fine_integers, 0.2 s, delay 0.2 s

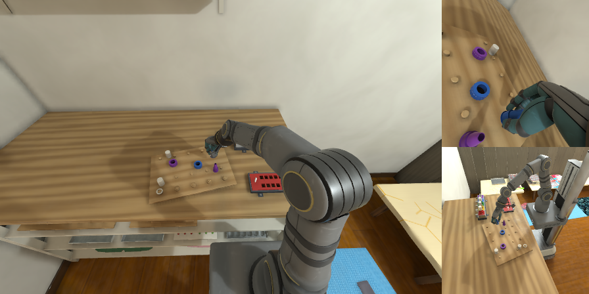R 488 180 63, 0 0 -100, 79 61 0, 13, tips 12 26 104, 20 50 105, 5 54 105. Base. Camera 20 157 583, 70 -2 -72, -3 -100 0
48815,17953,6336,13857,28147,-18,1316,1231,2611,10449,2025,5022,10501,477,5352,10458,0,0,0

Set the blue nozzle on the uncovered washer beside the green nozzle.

52019,8612,10774,14947,27537,0,28,1339,3485,10215,1930,4576,10384,469,4982,10350,11,-7,1
